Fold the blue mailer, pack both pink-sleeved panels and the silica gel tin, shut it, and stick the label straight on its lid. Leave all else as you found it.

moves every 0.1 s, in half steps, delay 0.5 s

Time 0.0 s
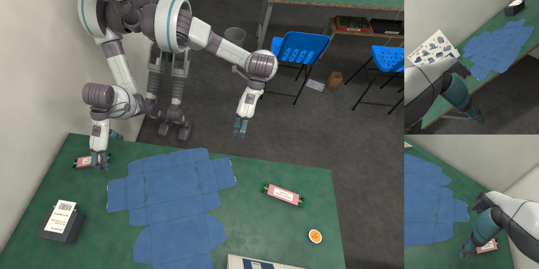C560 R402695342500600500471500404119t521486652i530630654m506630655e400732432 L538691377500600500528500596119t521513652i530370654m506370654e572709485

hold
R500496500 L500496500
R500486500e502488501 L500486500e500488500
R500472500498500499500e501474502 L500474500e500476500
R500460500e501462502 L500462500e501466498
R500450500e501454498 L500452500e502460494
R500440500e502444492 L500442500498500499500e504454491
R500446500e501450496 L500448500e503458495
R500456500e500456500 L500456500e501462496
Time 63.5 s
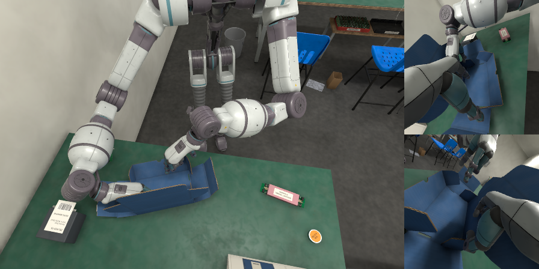C560 R436712295521596481598480510028t524525633i524592635m509554593e392683407 L476696334500600498584501555074t521507653i521379655m509446593e594683392

hold
L501504497
L500504496
Rt500497501 L500504496
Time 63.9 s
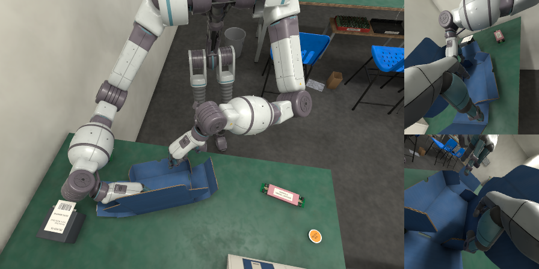C560 R436712295521596481598480510028t524525633i524592635m509554593e392682407 L478695335500600500585500553074t521507653i521379655m509446593e596682391

hold
hold
Lt506497501i501494498m500500501
Lt541473501i504479492m499501518
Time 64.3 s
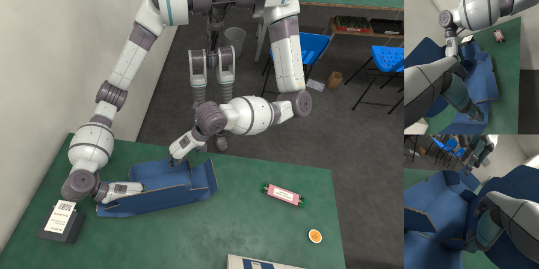C560 R436712295521596481598481510028t524525634i524592635m509554593e392682407 L478695335501600500585500553074t521507653i521379655m509446593e596682391

Lt569438485i509460480m497464555
Lt566406461i510451470m497400554
Lt524396442i511461471m499374519
Lt484419450i509479482m501402484
Rt501497502 Lm501457477
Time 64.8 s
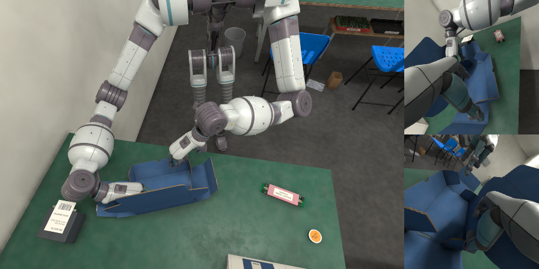C560 R436712295521596481598481510028t524525633i524592635m509554593e392682407 L478695335501600500585500553074t525506654i522378655m509446593e596682391

Lt488486490i502500499m500490492
Lt495497500i499520512m500510506
Lt503504503i497549515m500539516
Lt504505504i497561505m500564510
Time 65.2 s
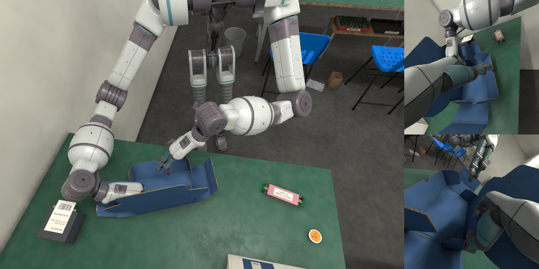C560 R436712295521596481598481510028t524525633i524592635m509554593e392682407 L478695335501600500585500553047t598402610i533331629m506340648e596682391

Lt507507504i498548493m500561497
Rt501498501 Lt507507504m500537492
Lt503502501
Lt501501500i500504497m500505497
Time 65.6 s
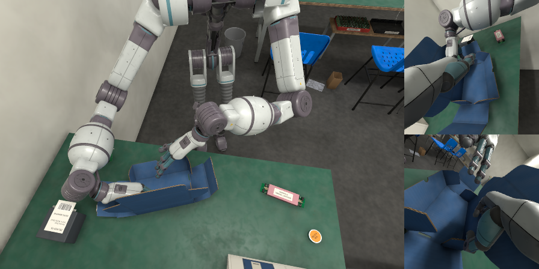C560 R436712295521596481598481510028t524525633i524592635m509554593e392682407 L478695335501600500585500553024t577375594i536339635m506324637e596682391

hold
L507512515496506500500i499514493m500515492
L518530545489520496500i500508494m500509494
Rt501497502 L528544566484530494500t499500500i500507495m500508495
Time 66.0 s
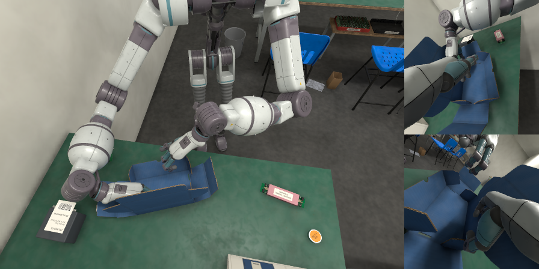C560 R436712295521596481598481510028t524525633i524592635m509554593e392682407 L478695335501600500585500553000t584382599i533396632m506391640e596682391

L530544570483532492500t497499500i500506497m500507497
Rt501496502 L528548562486528493500t496499500i500507496m500507496
L524550544489524494500t495498499i499507496m501508496
L518552520491516495500t495497499i500506496m501507496
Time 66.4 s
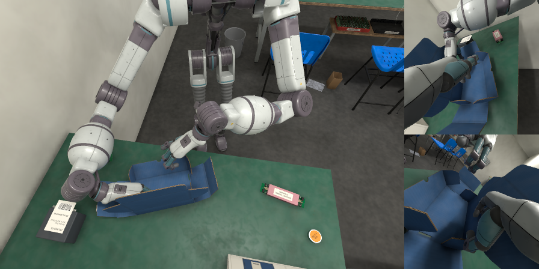C560 R436712295521596481598481510027t524525633i524592635m509554593e392682407 L480698340502600496588500547000t583382598i533408626m506404633e599683394

L511550495497508497500t504502500i500501500m500502500
L506538475
L504522465
L504508461
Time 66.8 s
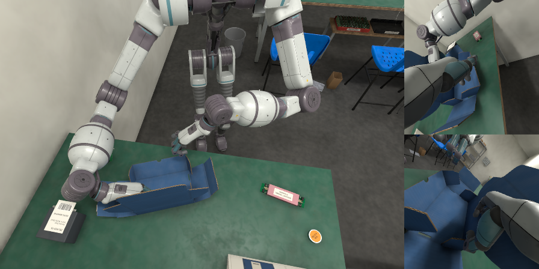C560 R436712295521596481598481510028t524525633i524592635m509554593e392682407 L486706352504599484596501529000t580381598i533413622m506410629e608685400

L505502454m500499500
L506506449
Rt501497501 L505508447
L506510449m500498502
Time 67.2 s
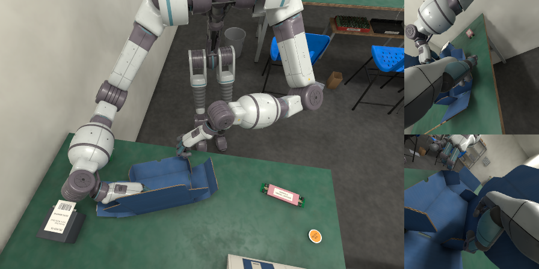C560 R436712295521596481598481510028t524525633i524592635m509554593e392682406 L488715350505598481597500524000t582382598i533416621m507413628e613686404

L505514454
L504514456
Rt502497501 L503516457
L503516457
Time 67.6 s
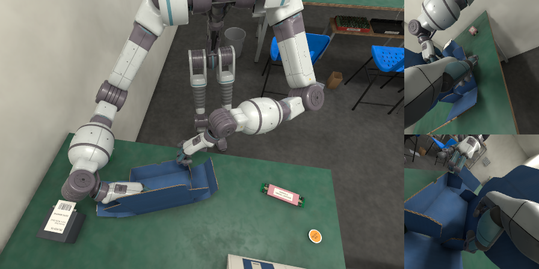C560 R436712295521596481598481510028t524525633i524592635m509554593e392682406 L489715341504598481597501524000t583382598i533415621m507413627e612684402

L505516458
L507516462i499500502m500501500
L508520465
L508526470
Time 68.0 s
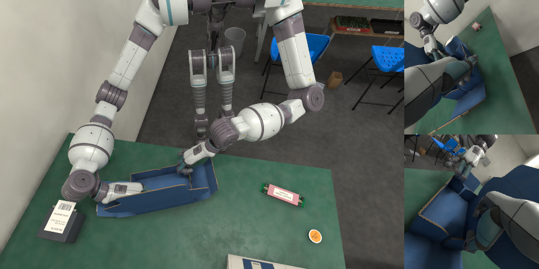C560 R436712295521596481598481510028t524525633i524592635m509554593e392682406 L490717331504598481597501524000t583382598i533416620m507412628e610682398

L509530472i500499503
Rt502496501 L508530479
Rt503496501 L504524489i501499504
Lt499499501m500499501
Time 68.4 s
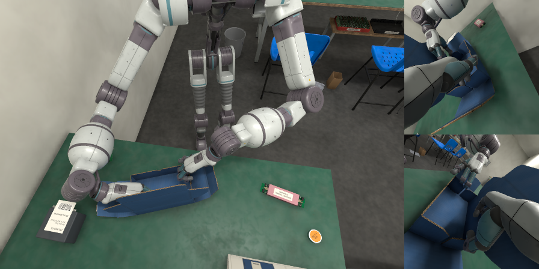C560 R436712295521596481598481510028t524525632i524592635m509554593e392682406 L491718324503598481597501523000t583382598i532416620m507412629e608681396

Lt498499501
hold
R498500495501502497500t503496501 Lt497499501i500498504
R498474496503504501500 Lm499499502
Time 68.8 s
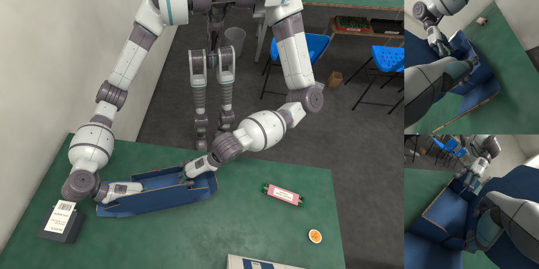C560 R436712295521596481598480510028t524524632i524592635m509554593e392682406 L491719320502598481597502523000t585383598i532416620m507414627e608680395

R490452498502506505500 Lt496499501m499498502
R472442502501506508500t498502501
R451448509500506511500t497504500 Lt495499501m500498503
R437454511500508511500 Li501497502
